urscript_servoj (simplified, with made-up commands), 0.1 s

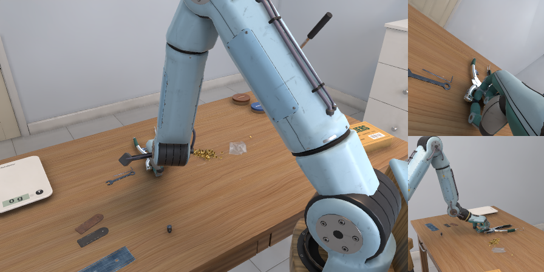R joints 26 35 2 133 42 -46 -12, 705 -367 3, 15 -27 -95, 48 -82 31, 1, tips 17 35 106, 19 56 108, 7 45 65, -10 42 57, -22 41 52. Torso joints 488. Camera 395 399 581, 18 -85 -50, -98 -21 0
servoj([0.4561, 0.6036, 0.0279, 2.3186, 0.7381, -0.7960, -0.2026])
rq_move(254)
set_thumb([0.017, 0.035, 0.106])
set_index([0.019, 0.056, 0.108])
set_middle([0.007, 0.045, 0.065])
set_ring([-0.010, 0.042, 0.057])
set_little([-0.022, 0.041, 0.052])
set_torso([0.488])

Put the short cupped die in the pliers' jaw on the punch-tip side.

servoj([0.4559, 0.6057, 0.0282, 2.3183, 0.7376, -0.7970, -0.2016])
rq_move(255)
set_thumb([0.017, 0.038, 0.104])
set_index([0.019, 0.053, 0.106])
set_ring([-0.011, 0.043, 0.057])
set_little([-0.021, 0.041, 0.052])
